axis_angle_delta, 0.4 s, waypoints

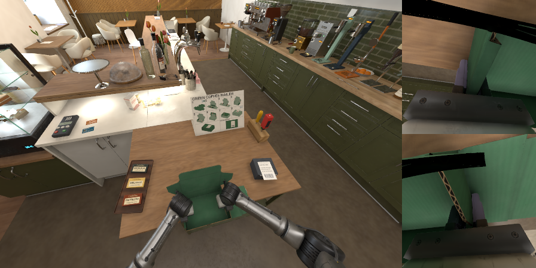R 427 -147 920, 1 1 -100, 16 -99 -1, 15. L 393 70 927, -1 3 -100, 16 -99 -3, 11. Base. Head -4 49. Camera 239 -6 1715, 66 -5 -75, -7 -100 0

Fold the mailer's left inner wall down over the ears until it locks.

right position: 0.0 0.0 -0.1; rotation: 0.92 0.39 -0.04 0.1
left position: -0.7 0.3 -2.2; rotation: 0.96 0.17 0.24 2.1; gripper: 0.9
base: 0.0 0.0 0.0
